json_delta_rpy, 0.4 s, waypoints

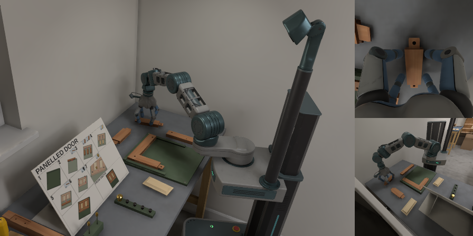R 538 -402 833, 0 0 -100, -79 -61 0, 78, tips 0 -48 157, 48 0 157, 0 48 157, -49 0 157. Base. Camera 373 1263 1850, -1 -86 -51, -99 -5 10

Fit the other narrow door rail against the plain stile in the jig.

{"arm": {"position": {"x": 0.0, "y": 0.0, "z": -8.1}, "rotation": {"roll": -0.2, "pitch": -0.1, "yaw": -0.1}, "grip": 0.40, "thumb": {"thumb_x": 0.0, "thumb_y": 7.6, "thumb_z": 0.0}, "index": {"index_x": -7.2, "index_y": 0.0, "index_z": 0.0}, "middle": {"middle_x": 0.0, "middle_y": -7.2, "middle_z": 0.0}, "ring": {"ring_x": 7.9, "ring_y": 0.0, "ring_z": 0.0}}}
